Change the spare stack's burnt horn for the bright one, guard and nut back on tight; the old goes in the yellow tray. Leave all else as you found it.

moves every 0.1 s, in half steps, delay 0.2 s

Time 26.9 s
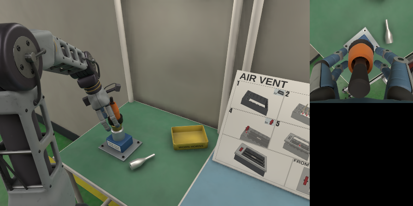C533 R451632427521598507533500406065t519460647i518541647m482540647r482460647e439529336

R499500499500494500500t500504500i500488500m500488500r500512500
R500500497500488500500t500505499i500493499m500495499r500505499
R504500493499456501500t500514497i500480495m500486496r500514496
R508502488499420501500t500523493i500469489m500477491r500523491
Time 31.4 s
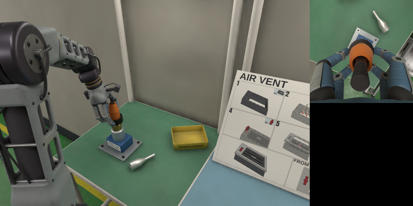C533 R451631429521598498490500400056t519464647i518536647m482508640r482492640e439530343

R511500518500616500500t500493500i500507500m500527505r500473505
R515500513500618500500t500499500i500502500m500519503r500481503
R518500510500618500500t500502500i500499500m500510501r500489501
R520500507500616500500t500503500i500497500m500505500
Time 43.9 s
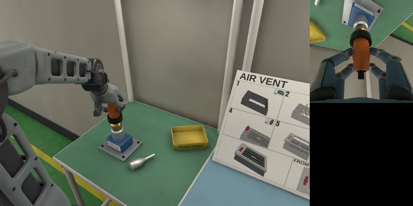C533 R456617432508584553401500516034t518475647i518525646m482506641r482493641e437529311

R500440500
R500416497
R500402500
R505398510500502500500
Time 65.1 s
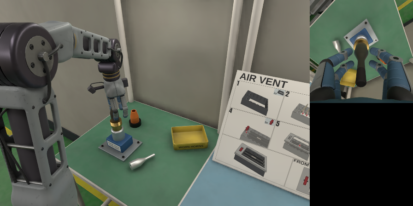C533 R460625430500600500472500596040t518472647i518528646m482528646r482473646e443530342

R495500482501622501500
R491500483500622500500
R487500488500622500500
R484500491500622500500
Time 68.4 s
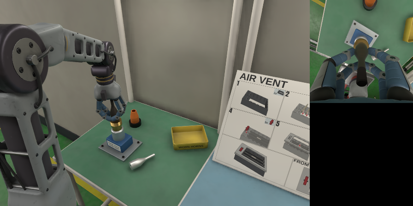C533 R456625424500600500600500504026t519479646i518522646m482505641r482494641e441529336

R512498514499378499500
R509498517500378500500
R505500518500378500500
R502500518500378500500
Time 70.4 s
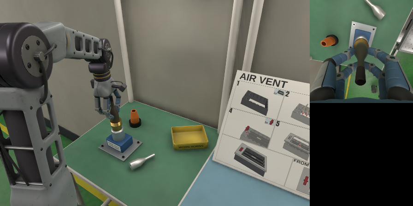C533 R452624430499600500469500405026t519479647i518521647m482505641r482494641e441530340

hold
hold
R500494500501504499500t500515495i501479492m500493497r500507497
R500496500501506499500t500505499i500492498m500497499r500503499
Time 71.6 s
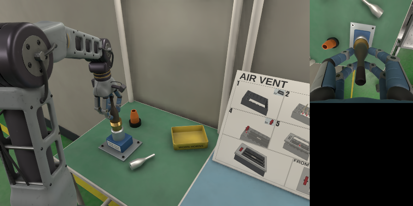C533 R452624431500600500442500418033t519475647i518525647m482509641r482491642e441530342

R516500506500622500500t500501500m500511503r500489503
R517500502500622500500i500499500m500506502
R518500498500622500500m500503501r500497501
R518500495501622499500m500502500r500498500
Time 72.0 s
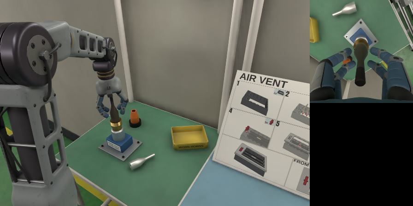C533 R455624433500600500402500482043t519470647i518529647m482524646r482476646e442530343

R515500492501622499500
R514500488500622500500m500501500
R509502484500622500500
R506500481500622500500
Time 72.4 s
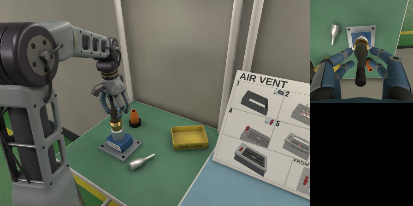C533 R459624432500600500425500566041t519472647i518528646m482527646r482472646e443530343

R502500483503622500500
R498500482503622500500
R493500483500622500500
R491500483500622500500
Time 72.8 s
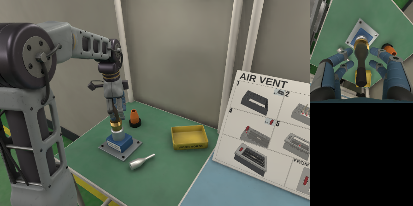C533 R460624429500600500505500600041t519472647i518528646m482528647r482472646e443530340

R488500486500622500500
R485498489501622501500
R483500495501622501500
R481500497500622500500
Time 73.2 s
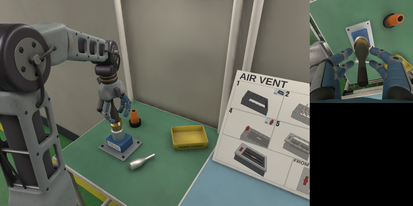C533 R458624425500600500582500558041t519472647i518528646m482528647r482472646e442529336

R482502502500622500500
R483500507500622500500
R485500511500622500500
R486500512500622500500
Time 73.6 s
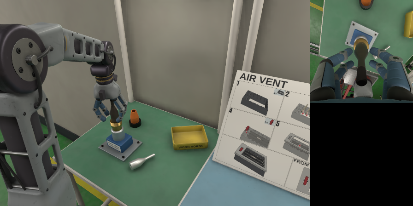C533 R455624425500600500596500472041t519472647i518528646m482528647r482472646e441529336

R489500515503622500500
R494500516503614500500
R498500511500572500500
R499500504500528500500
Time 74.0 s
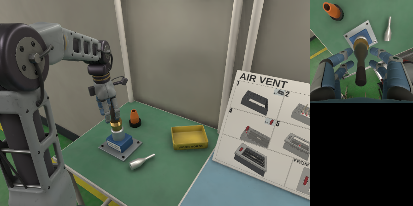C533 R452624427500600500538500408041t519472647i518528646m482528647r482472646e441529337

hold
hold
R501500499500496500500t500502500i500499500m500498500r500501500
R501500499500494500500t500505500i500495500m500495500r500505500
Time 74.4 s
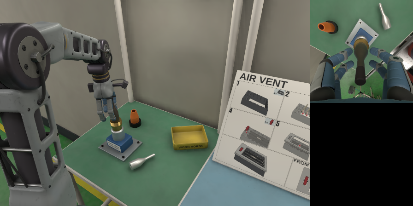C533 R451624428500600500506500400041t519472647i518528646m482528647r482472646e441529339

R500500500500494500500t500508500i500492500m500491500r500508500
R500500500500494500500t500510500i500489500m500489500r500511500
R500500500500494500500t500506500i500495500m500495500r500505500
R500500497499486501500t500506497i500491497m500493497r500507497
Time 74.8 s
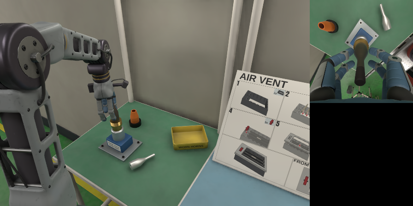C533 R451624428500600500510500400030t519477647i518523647m482522647r482477646e441529338

R502500491499446501500t500513494i500481492m500485493r500514493
R506500484500404500500t500517492i500475488m500479489r500520490
R509500484500384500500i500476489m500484492r500516493
R512500487499378499500t500520492i500474489m500489495r500511496
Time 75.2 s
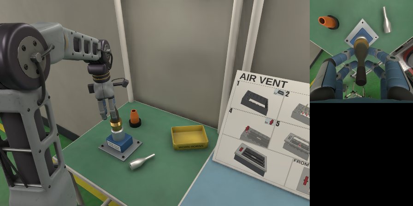C533 R452624428500600500528500404027t519478646i518522647m482513644r482486644e441529338

R515498489499378499500m500491497
R517498493500378500500
R518498498500378500500m500490496
R518498500500376500500
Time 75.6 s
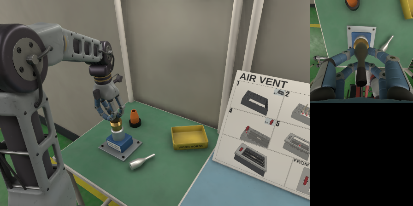C533 R454624425500600500592500460026t519479646i518521646m482505641r482494641e441529336

R516498506500376500500
R515498511500378500500
R512498514499378499500
R509498517499378499500
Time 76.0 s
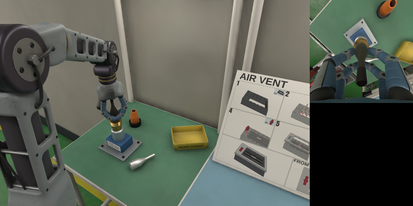C533 R459624425500600500582500557026t519480646i518521646m482505641r482494641e442529337

R505498518500378500500
R502498518500378500500
R497498519500376500500
R492498517499376501500
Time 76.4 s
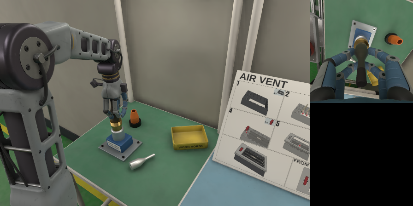C533 R460624428500600500519500598026t519479646i518521646m482505641r482494641e442530339

R488498516499378501500
R485498514500378500500
R483498509500378500500
R482496505499378499500
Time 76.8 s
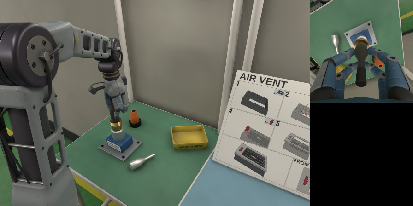C533 R459624432500600500426500568026t519479646i518521646m482505641r482494641e443530343

R480496501499378499500
R480494498499378501500
R483494492499378501500
R484492488500378500500
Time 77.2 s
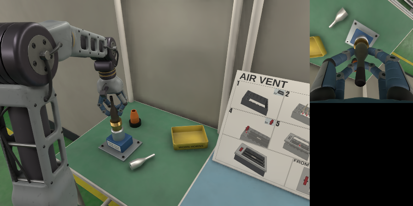C533 R456624433500600500400500495026t519479646i518521646m482505641r482494641e442530343

R486492485499378499500
R489492485499386499500
R494492489499426499500
hold
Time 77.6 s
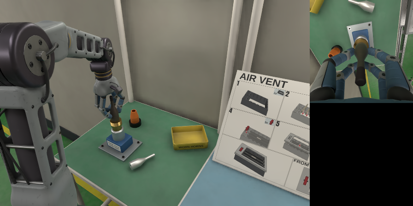C533 R452624432500600500441500419026t519479646i518521646m482505641r482494641e441530341

R500498500500496500500
hold
hold
R500484500500502500500
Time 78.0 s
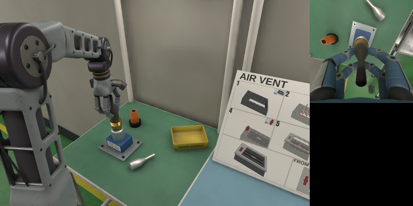C533 R452623430500600500471500404026t519479646i518521646m482505641r482494641e441530340

R501466499501506501500
R511448499503524506500
R526440501503542511500
R555458504506556514500
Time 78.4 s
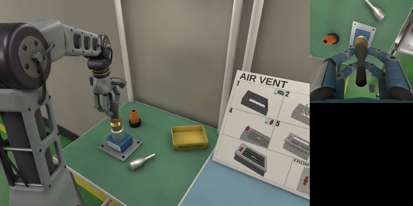C533 R452620430499600501469500405026t519479646i518521646m482505641r482494641e441529338

R584486506509562514500
R604502507512562514500t499519493i501473489m500490495
R607508507513562512500
R608510508515562511500
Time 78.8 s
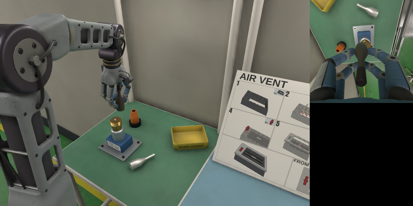C533 R463612431491599507436500423026t519479646i518521646m482505641r482494641e443529336

R608508508516562506500
R608508508517562505500
R607510507517562505500
R607510507517562502500
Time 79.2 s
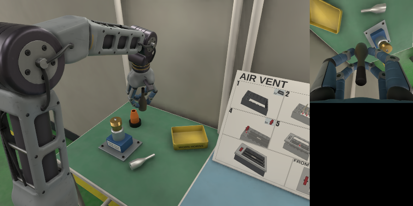C533 R486613433490597523408500460026t518479646i518521646m482505641r482494641e448530338

R605508509517562499500
R605508509517560496500
R605510509518562495500
R602512509518564492500
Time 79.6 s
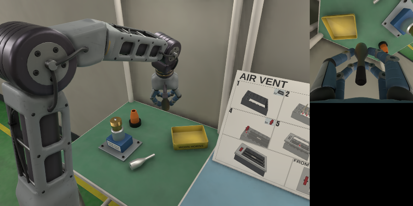C533 R513616436503592538401499511026t518479646i518521646m482505641r482494641e454531340

R595520511517564491500
R580536510515560489500
R563554508514554488500
R536558508509542490500
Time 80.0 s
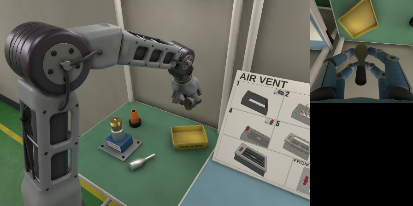C533 R535620437527587542416499555026t518479646i518521646m482505641r482494641e459532344

R512556505507530493500
R500554503504522493500
R500554503503520494500
R500546503504518496500
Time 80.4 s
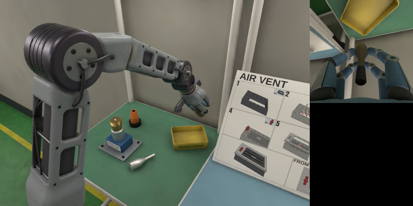C533 R542630438542582538434500575026t518479646i518521646m482505641r482494641e462534349

R499540501503516497500
R499534501503514497500
R500534500503514497500
R500522500
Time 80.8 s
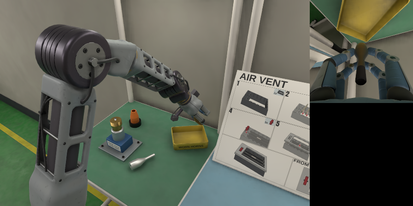C533 R542641438550580534444500583026t518479646i518521646m482505641r482494641e464536354

hold
hold
hold
hold
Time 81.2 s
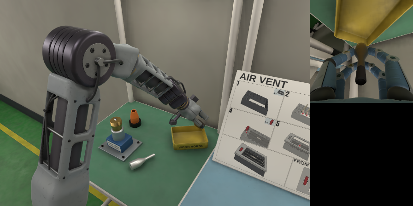C533 R543646438553579532449500586026t518479646i518521646m482505641r482494641e465537357

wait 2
R494524500t501518493i499474489m500491496r500509496
R490546502500498500500t501516494i499476491m500493497r500507497
R490554502t500515495i499478492m500495498r500505498
R494544500t500514495i499479492m500496498r500504498
R493532496i499480492m500497498
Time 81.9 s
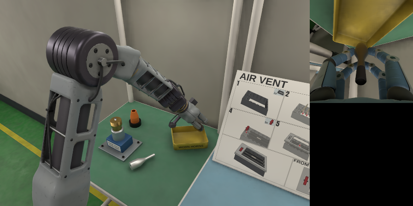C533 R542651439553579532448500586026t519479646i518521646m482505642r482494641e466539359

R490516493i499481493r500503499
R488508492t500513496i499481493m500497499
R488508492i499481493m500497499r500502499
R487510491
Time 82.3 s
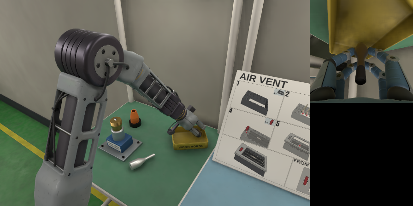C533 R540658438552579532448500586027t519479647i518521646m482506642r482493642e468540362

R487510491
R491508495i499482494m500498499
Ri499482494r500502499
Ri499483494
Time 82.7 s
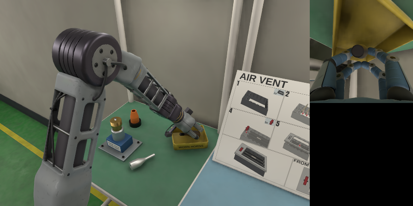C533 R537659436552579532448500586027t519479647i518521646m482506642r482493642e467540362

Ri499483494
Rt500510497i499487496
Rt500503499i500495499m500499500r500501500
Rt500499500i500501500m500501500r500499500
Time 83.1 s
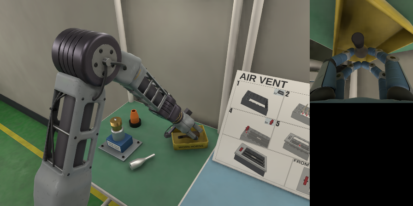C533 R537660436552579532448500586027t519479647i518521646m482506642r482493642e467540362

hold
Rt500499500m500501500r500499500
Ri500501500m500501500r500499500
Rt500497500i500503500m500503500r500497500
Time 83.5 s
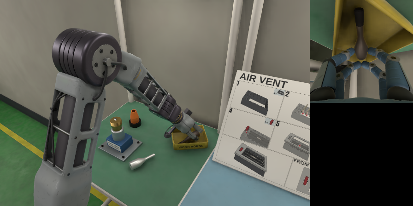C533 R537660436552579532448500586030t519477647i518523646m482507642r482492642e467540362

Rt500496500i500505500m500510502r500490502
Rm500514503r500487503
Rt500499499i500502500m500514503r500487503
Ri500499500m500510502r500491502
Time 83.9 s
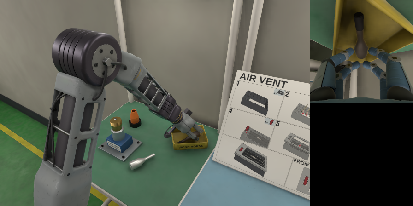C533 R537660436552579532448500586037t519474647i518526646m482513643r482487643e467540362

Rt500501500m500506502r500494502
R500496500
R500470500
R499444499
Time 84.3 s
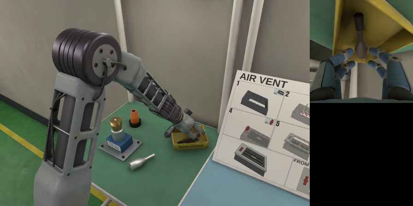C533 R537660436552579532448500586037t519474647i518526646m482525646r482475646e467540362

R493440493496500504500
R487454491493500510500
R482460490492500512500
R475464486491500513500
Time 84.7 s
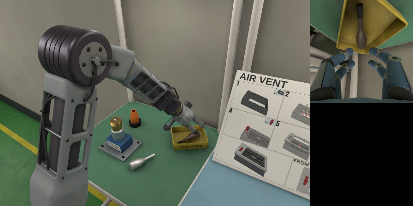C533 R535648435550581530448500586036t519474647i518526646m482526647r482474647e462536355

R448476472490500518500
R420492455487500523500
R408502447486500525500
R407506445486500522500
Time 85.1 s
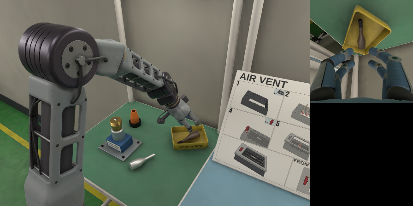C533 R527643430541587525448500586036t519474647i518526646m482526647r482474647e458534350

R405508444486500522500
R405508444487500523500
R405510444486500525500
R405510444484500523500
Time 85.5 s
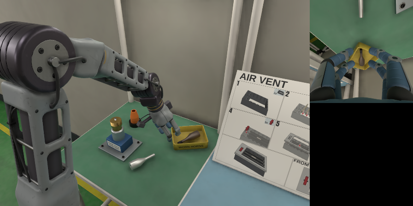C533 R504644417524596515448500586036t519474647i518526646m482526647r482474647e449530339

R407510445484500523500
R412512448486500525500
R431526460486500522500
R456538471488500516500
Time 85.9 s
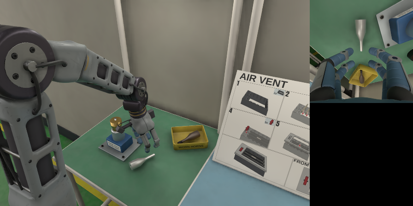C533 R486646407510599506448500585036t519474647i518526646m482526647r482474647e445529333

R478528486
R494510495499502504500
hold
hold
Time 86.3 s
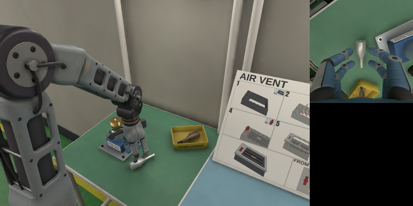C533 R477651401501600500448500585036t519474647i518526646m482526647r482474647e445529334

hold
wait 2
R501524501500498500500t500497500i500503500m500503500r500497500
R501546501t500495500i500505500m500505500r500494500
R501548501m500505500r500495500
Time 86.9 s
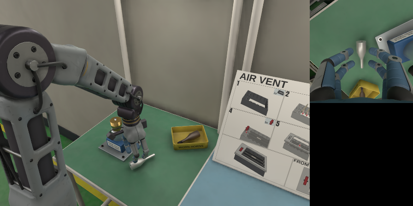C533 R477652401500600500448500586036t519474647i518526646m482526647r482474647e445529334

R501534501
R501528501
R500524500
R499516499
